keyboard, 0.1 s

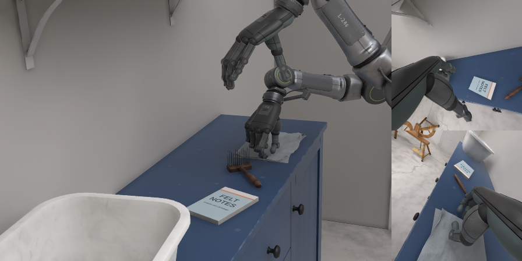R 188 595 1525, 0 100 -1, -57 0 -82, 16, tips 20 32 129, 20 80 130, 8 52 89, -12 48 79, -25 46 71. L 126 278 1204, 0 100 0, 99 0 17, 114, tips 18 13 147, 25 -124 148, 5 -124 149, -15 -125 145, -33 -123 122. Camera 608, -2 31 95, 100 6 0

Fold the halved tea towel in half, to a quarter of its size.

R> f4
